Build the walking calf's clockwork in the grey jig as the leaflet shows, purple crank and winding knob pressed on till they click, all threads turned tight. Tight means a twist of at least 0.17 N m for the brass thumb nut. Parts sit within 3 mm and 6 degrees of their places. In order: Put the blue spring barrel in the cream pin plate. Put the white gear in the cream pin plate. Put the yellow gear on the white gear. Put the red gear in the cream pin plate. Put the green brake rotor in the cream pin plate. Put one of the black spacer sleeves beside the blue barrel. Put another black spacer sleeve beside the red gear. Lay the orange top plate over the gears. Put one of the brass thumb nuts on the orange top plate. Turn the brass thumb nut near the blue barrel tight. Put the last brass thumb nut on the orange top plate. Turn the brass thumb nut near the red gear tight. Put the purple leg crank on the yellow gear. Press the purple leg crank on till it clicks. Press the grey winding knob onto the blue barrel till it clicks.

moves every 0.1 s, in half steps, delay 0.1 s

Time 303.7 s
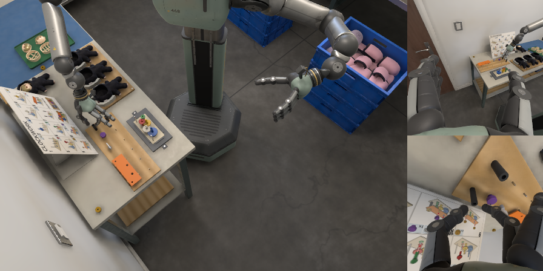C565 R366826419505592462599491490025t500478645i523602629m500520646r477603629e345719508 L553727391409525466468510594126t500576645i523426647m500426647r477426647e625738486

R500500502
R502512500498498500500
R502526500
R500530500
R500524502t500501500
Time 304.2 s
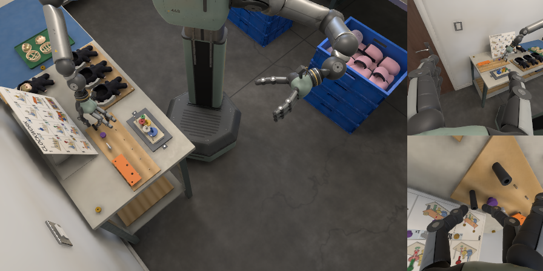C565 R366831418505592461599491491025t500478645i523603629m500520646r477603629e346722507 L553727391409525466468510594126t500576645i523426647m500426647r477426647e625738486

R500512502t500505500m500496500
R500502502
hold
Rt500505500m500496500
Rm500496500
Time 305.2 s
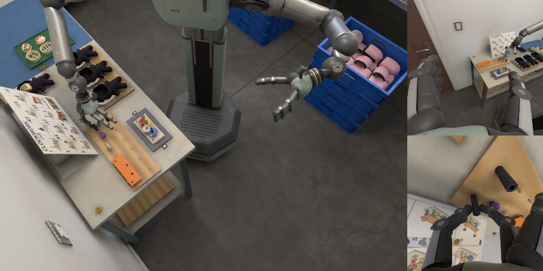C565 R366833419505592461599491491011t500486645i523603629m500514647r477603629e346723507 L553727391409525466468510594126t500576645i523426647m500426647r477426647e625738486

R500492502t500510495m500484492
R500490500i500494505r500494505
R500490502t500510496i500494505m500484494r500494505
Rt500508497i500494505m500489496r500494505
Rt500505498i500493505m500493498r500493505
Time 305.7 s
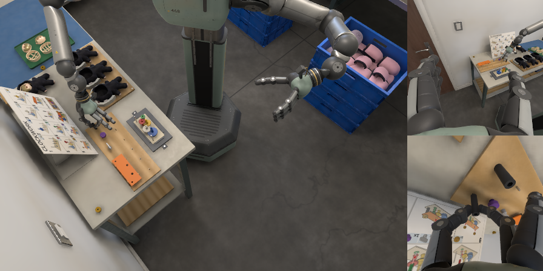C565 R366831419505592461599491491007t500487644i523595636m500511645r477595636e346722507 L553727391409525466468510594126t500576645i523426647m500426647r477426647e625738486

Rr500494504
Rm500492497r500497502
Ri500497502r500496502
hold
R502498502
R502492502r500496502
R500488500r500495502
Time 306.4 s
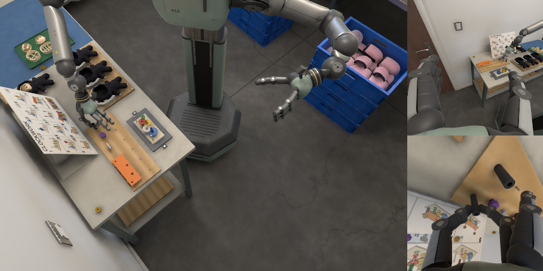C565 R366831419505592461599491491008t500487644i523587641m500512646r477585642e346722507 L553727391409525466468510594126t500576645i523426647m500426647r477426647e625738486

R498490500
R500496502r500496502
Rr500496502
hold
R500496502
R500484502
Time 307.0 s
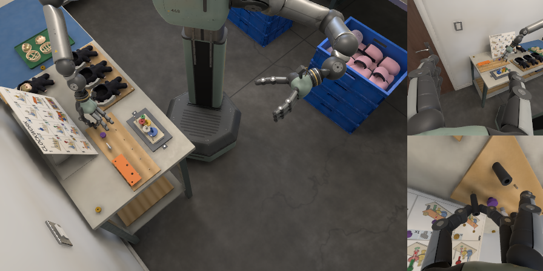C565 R366829418505592461599491491008t500487644i523587641m500512646r477578645e346721507 L553727391409525466468510594126t500576645i523426647m500426647r477426647e625738486

R504468500
R524454497
R548448490
R576458484500502500500
R597472479e505518460
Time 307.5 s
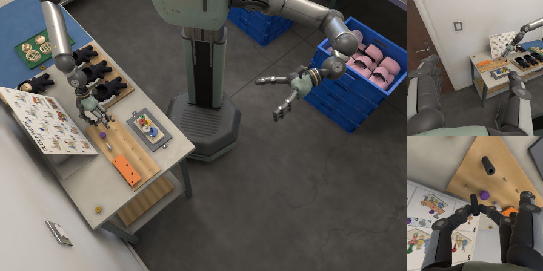C565 R371821417505592461599491491008t500487644i523587641m500512646r477577645e345718508 L553727391409525466468511594126t500576645i523426647m500426647r477426647e625738486

R607476476500502498500e510524446
R605476479
R605476479
R607474478500502498500
R605474479
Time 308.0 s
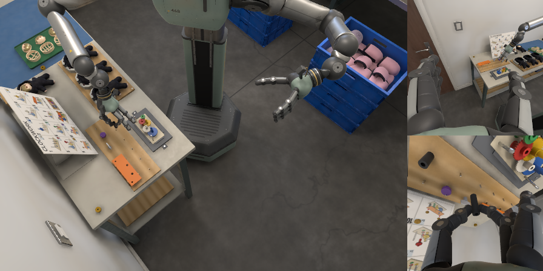C565 R402813411505592461599490489008t500487644i523587641m500512646r477577645e350727490 L553727391409525466468510594126t500576645i523426647m500426647r477426647e625737486

R607476478
R605476479500502500500
R601482479e557524400
R587502483
R566522488502502500500
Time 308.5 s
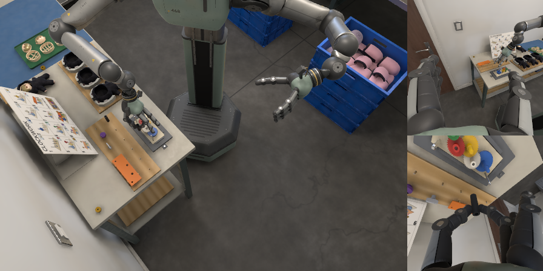C565 R430808404505592460599489488008t500487644i523587641m500512646r477577645e363736467 L553727391409525466468510594126t500576645i523426647m500426647r477426647e625738486

R536534495
R510536500
R496524504
hold
R498498502
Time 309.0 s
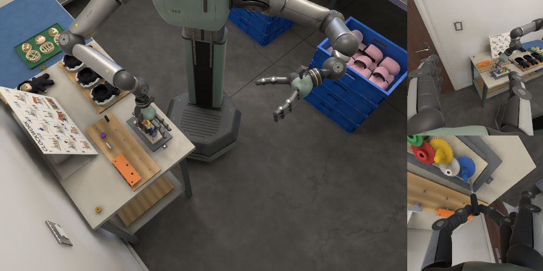C565 R437815403505592461599489487008t500487644i523587641m500512646r477577645e367740464 L553727391409525466468511594126t500576645i523426647m500426647r477426647e625738486

hold
hold
hold
hold
hold
hold
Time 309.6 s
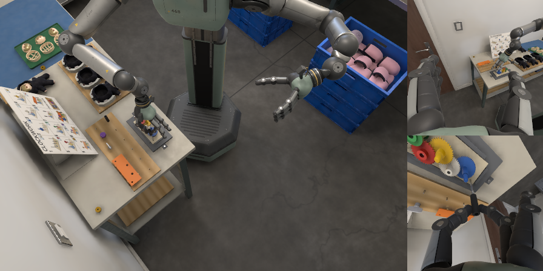C565 R437815403505592461599489487008t500487644i523587641m500512646r477577645e367740464 L553727391409525466468510594126t500576645i523426647m500426647r477426647e625738486

R498508502498500500500
R498516502
R498512502498500500500
hold
hold
hold
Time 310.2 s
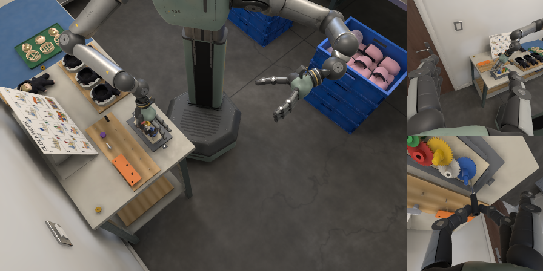C565 R437818403505592460599489487008t500487644i523587641m500512646r477577645e367741466 L553727391409525466468510594126t500576645i523426647m500426647r477426647e625738486

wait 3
R500514502
R500528502
R500534502
R498534502
R498536504
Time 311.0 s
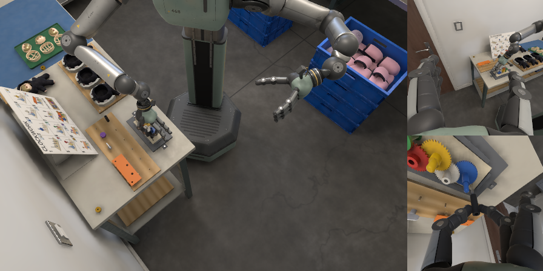C565 R437824403505592460599489487008t500487644i523587641m500512646r477577645e368744467 L553727391409525466468510594126t500576645i523426647m500426647r477426647e625738486

R498534502
R498530502
R498524502t500503499m500493497
R500512504t500501500m500498499
Rt500499500m500501500
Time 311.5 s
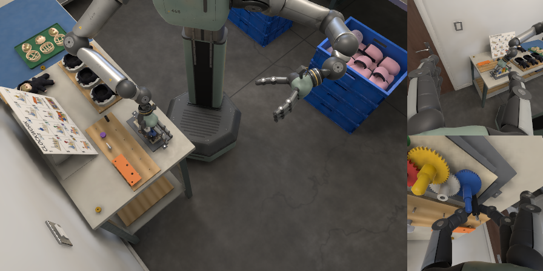C565 R437832403505592460599489487008t500487644i523587641m500512646r477577645e368747469 L553727391409525466468510594126t500576645i523426647m500426647r477426647e625738486

R498500502
Rt500499500m500501500
Rt500499500
Rt500497500m500503500
Rt500496500m500504500
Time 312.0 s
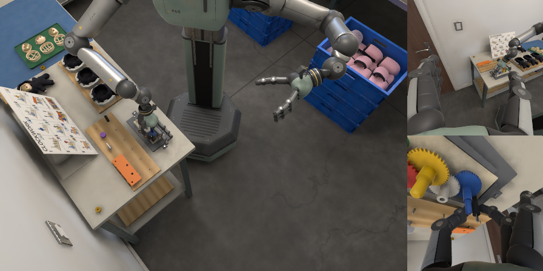C565 R437832403505592460599489487012t500485644i523587641m500515646r477577645e368747469 L553727391409525466468510594126t500576645i523426647m500426647r477426647e625738486

Rt500496500i500503498r500505498
Rt500496500i500508494m500503500r500514492
R500486502i500508494r500517490
R498464502i500509493r500516489
R496438504i500509493r500512491
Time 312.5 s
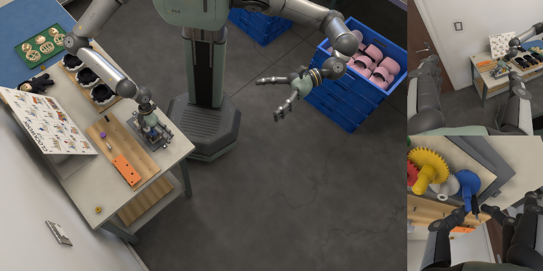C565 R437828403505592460599489487021t500480644i523595636m500519646r477593636e368746469 L553727391409525466468510594126t500576645i523426647m500426647r477426647e625738486

R492418506500498500500i500508494r500509493e487464484
R470420515500494500500t500498501m500502501e470452503
R441442530502490500500
R415466543502486500500i500501499r500501499
R405490547500482500500t500499500
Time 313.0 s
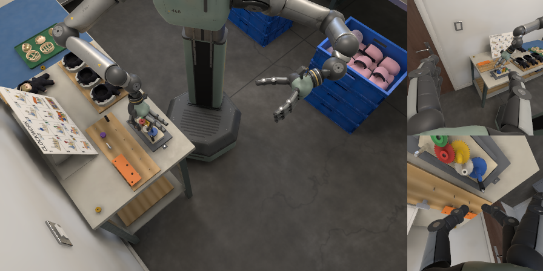C565 R428812407507592461599489492024t500479645i523601630m500520647r477602629e361737471 L554727391409525467468510594126t500576645i523426647m500426647r477426647e625738486

R401504547500480500500
R401506547500482500500
R405506547500482500500
R407508547500482502500
R407508545500482502500
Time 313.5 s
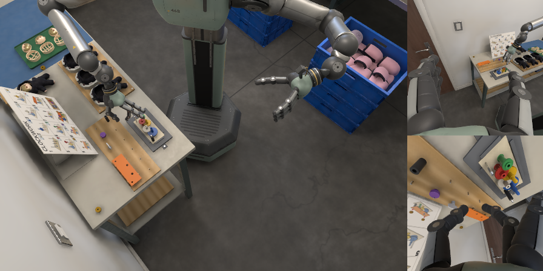C565 R402813420513592463599490510025t500478645i523601630m500520647r477602629e347724498 L553727391409525466468510594126t500576645i523426647m500426647r477426647e625738486

R407508545500482500500
R413518543500484500500
R429538534498486500500
R453548524498490502500
R478548513
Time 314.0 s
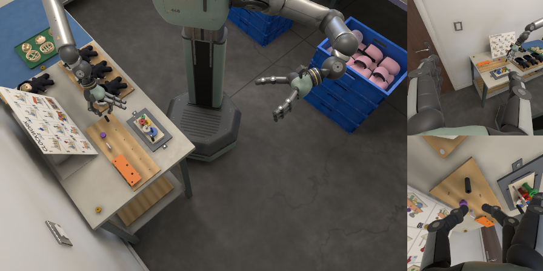C565 R380820430518592465597490524025t500478645i523601630m500520647r477602629e344713514 L553727391409525466468511594126t500576645i523426647m500426647r477426647e625737486

R496536504
R502516500
hold
hold
hold
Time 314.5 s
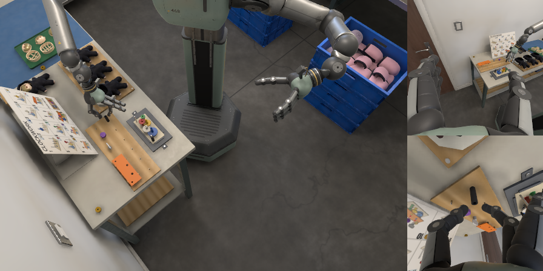C565 R379826430518592465596491525025t500478645i523601630m500520647r477602629e345716513 L553727391409525466468510594126t500576645i523426647m500426647r477426647e625737486

hold
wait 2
R500512502502500498500
R500526504
R502530504
R502524502t500502500m500497500
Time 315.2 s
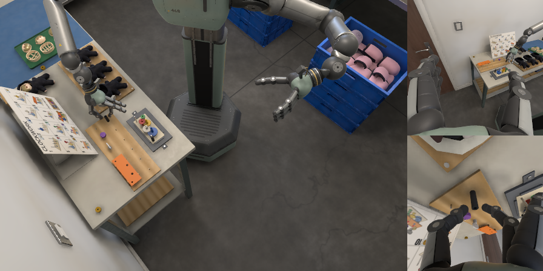C565 R379831431519592466596490525025t500478645i523601630m500520647r477602629e345718512 L553727391409525466468510594126t500576645i523426647m500426647r477426647e625737486

R500512500t500505500m500494500
Rt500505500
Rt500505500m500494500
Rt500505500m500494500
Rt500505500m500494500
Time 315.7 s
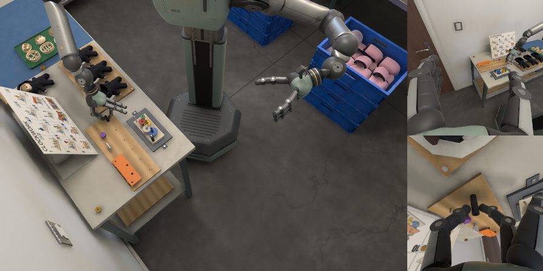C565 R379832431518592466596490525014t500483645i523601630m500514647r477602629e345719511 L553727391409525466468510594126t500576645i523426647m500426647r477426647e625737486

Rt500505500m500494499
R500500502t500503499i500501499m500494497
Rt500507496i500498501m500487493r500496504
Rt500512494i500495504m500480490r500494505
R500498502i500493505r500494505
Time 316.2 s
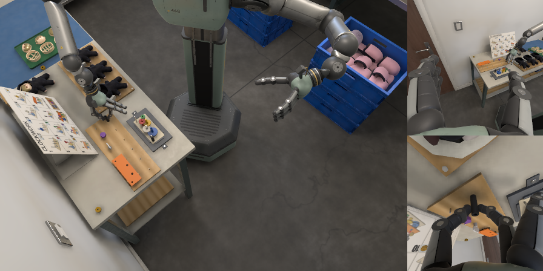C565 R379833431518592466596490525008t500485645i523597634m500511646r477600632e345719511 L553727391409525466468510594126t500576645i523426647m500426647r477426647e625737486

R500496502t500512495i500495504r500494505
R500492502i500497502r500494505
R500488502i500499501r500493505
R500486502i500499501
R502480502i500498501
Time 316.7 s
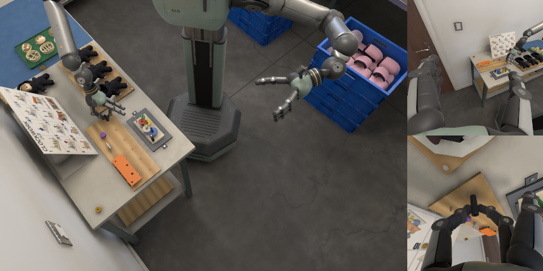C565 R379831431518592466596490525008t500486644i523590639m500511646r477591639e345719512 L553727391409525466468510594126t500576645i523426647m500426647r477426647e625737486

R504460502r500495503
R508440500500496500500
R530432499500486500500r500495503
R552438498500476500500
R566450494498470498500
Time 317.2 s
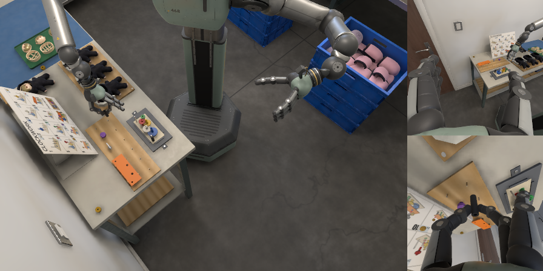C565 R385816430522592467594490534008t500486644i523584643m500511646r477585642e344713514 L553727391409525466468511594126t500576645i523426647m500426647r477426647e625737486

R572466496498466498500r500498501
R574474496500464500500
R574474496500464500500e501514462
R574474496498464498500r500498501
R570480496500466498500
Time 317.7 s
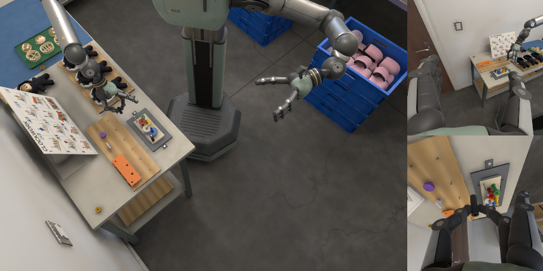C565 R405808429532591475577490563008t500486644i523583643m500511646r477583643e345716506 L553727391409525466468510594126t500576645i523426647m500426647r477426647e625738486

R558504498500474498500
R540524497500482500500
R520534499500490500500
R504532502
R500522504
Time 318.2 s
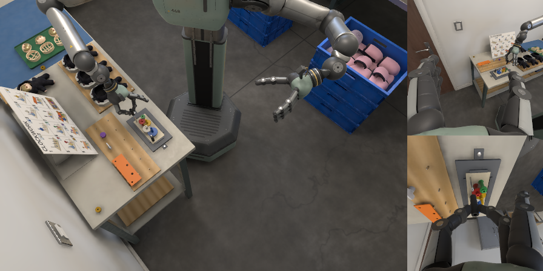C565 R415814428536591480567489573008t500486644i523583643m500511646r477582644e347723499 L553727391409525466468510594126t500576645i523426647m500426647r477426647e625738486

hold
hold
hold
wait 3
R500502502500500502500
R502506500498500504500
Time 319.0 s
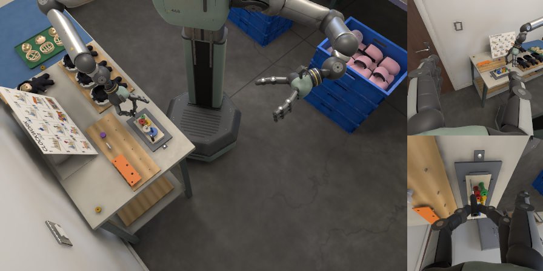C565 R415815428536591480567490573008t500486644i523583643m500511646r477582644e347723498 L553727391409525466468510594126t500576645i523426647m500426647r477426647e625738486

R504510500498500504500
R502510502500500504500
R500506502
R500502502
hold
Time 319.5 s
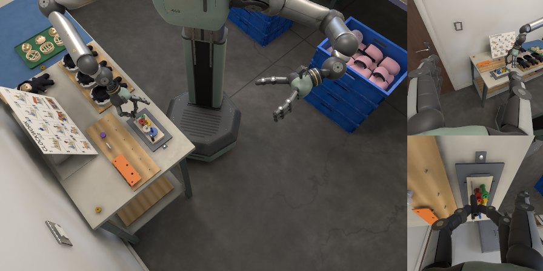C565 R415817428533592480568492573008t500486644i523583643m500511646r477582644e348725497 L553727391409525466468510594126t500576645i523426647m500426647r477426647e625738486

hold
hold
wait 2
R500512504498500498500
R498526504496500498500
R498534504
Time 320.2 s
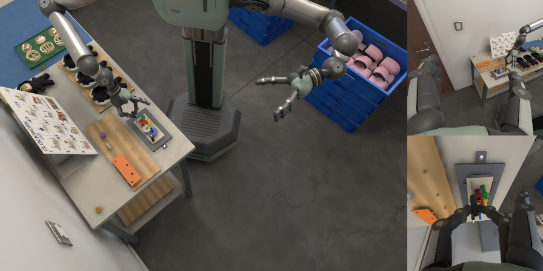C565 R415819428534592479568492573008t500486644i523583643m500511646r477582644e348725497 L553727391409525466468510594126t500576645i523426647m500426647r477426647e625738486

R500536502
R500536502
R500536502
R500532502
R498524502t500509496i500504497m500486494r500499500
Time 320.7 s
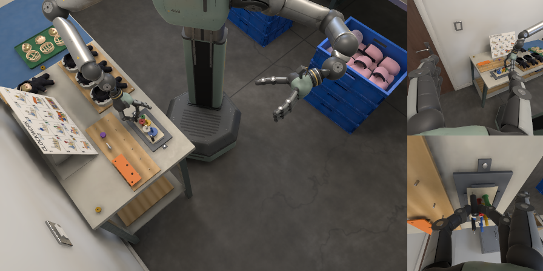C565 R415830428534592479567492573008t500486644i523583643m500511646r477582644e349730497 L553727391409525466468510594126t500576645i523426647m500426647r477426647e625738486

R500512504t500503499i500502499m500495498
Rt500499500i500501500m500501500r500501500
Rr500501500
Rt500499500
Rt500499500m500501500
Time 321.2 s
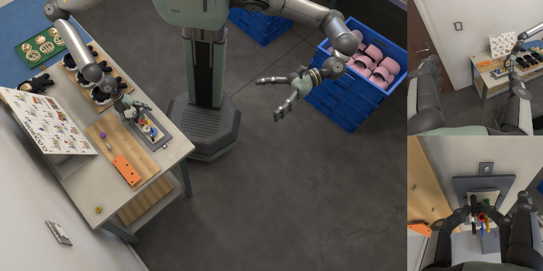C565 R415832428534592478568493573012t500484645i523584643m500513647r477582644e350731497 L553727391409525466468510594126t500576645i523426647m500426647r477426647e625738486

Rt500497500i500503498m500504500r500503498
Rt500493500i500508495m500508500r500509494
Rt500494500i500513491m500506500r500514490
Rt500497500i500513491r500513491
R500494500i500509493r500511492
R500474500t500501500r500507495
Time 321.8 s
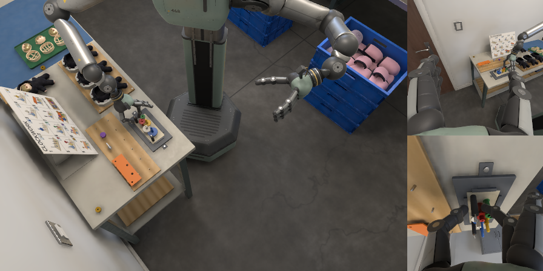C565 R415832428534592479568492573024t500478645i523596635m500519647r477595635e350731497 L553727391409525466468510594126t500576645i523426647m500426647r477426647e625738486

R498450500i500505496r500506496
R498426496
R497416484t500498500m500502500
R496438452500502498500t500494500i500502498m500506500e499482470
R491468420498504498500t500491500i500502498m500509500r500502498
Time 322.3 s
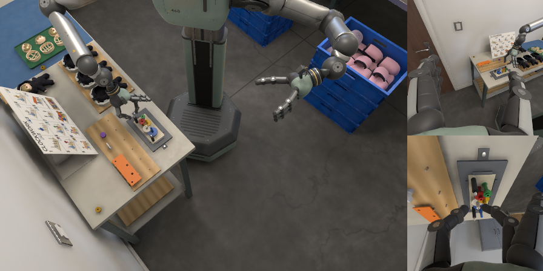C565 R415814423534591478568493573027t500477645i523601631m500521647r477601631e348725495 L553727391409525466468511594126t500576645i523426647m500426647r477426647e625738486

R489496402t500489500m500511500
R489510398496502500500t500488500i500503497m500511500
R491518402496504500500t500488500m500512500
R491518402496506500500t500488500m500511500
R489516402494504500500
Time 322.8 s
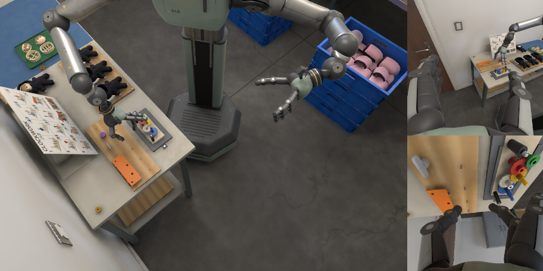C565 R412817395534591475570494571058t500462645i523600631m500538647r477601631e355731477 L553727391409525466468510594126t500576645i523426647m500426647r477426647e625738486

R489518402494504500500
R489518400496504500500
R491522404496504500500
R491538422496504500500
R492552446
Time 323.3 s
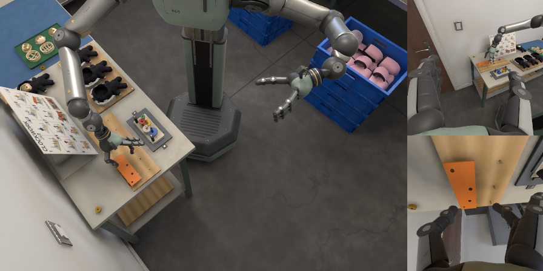C565 R410824369533590471572496569067t500457645i523600631m500541647r477601631e368735459 L553727391409525466468510594126t500576645i523426647m500426647r477426647e625738486

R495552474
R498540494
R498522504
hold
hold
